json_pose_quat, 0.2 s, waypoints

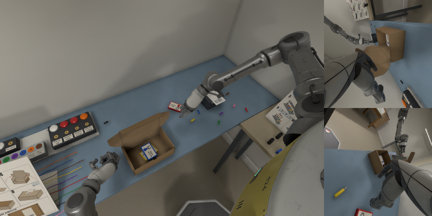R 532 -290 111, 41 8 -91, -14 99 3, 46, tips 12 8 133, 16 94 135, 7 47 80, -11 44 71. L 621 185 160, 86 -32 -39, 35 94 0, 30, tips 14 -19 122, 17 -82 124, 6 -47 81, -11 -43 71. Base. Camera 224 261 927, 40 -46 -79, -74 -67 2
{"right": {"position": [0.532, -0.290, 0.111], "rotation": [0.210, -0.064, 0.975, 0.027], "gripper": 0.046, "thumb": [0.012, 0.008, 0.133], "index": [0.016, 0.094, 0.135], "middle": [0.007, 0.047, 0.080], "ring": [-0.011, 0.044, 0.071]}, "left": {"position": [0.621, 0.185, 0.160], "rotation": [0.542, 0.147, 0.822, -0.098], "gripper": 0.030, "thumb": [0.014, -0.019, 0.122], "index": [0.017, -0.082, 0.124], "middle": [0.006, -0.047, 0.081], "ring": [-0.011, -0.043, 0.071]}, "base": [0.000, 0.000, 0.000]}

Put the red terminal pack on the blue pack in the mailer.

{"right": {"position": [0.575, -0.314, 0.109], "rotation": [0.203, -0.098, 0.974, 0.033], "index": [0.016, 0.093, 0.134], "middle": [0.007, 0.047, 0.079]}, "left": {"position": [0.619, 0.184, 0.161], "rotation": [0.542, 0.147, 0.821, -0.098], "thumb": [0.015, -0.019, 0.122], "ring": [-0.011, -0.043, 0.070]}}
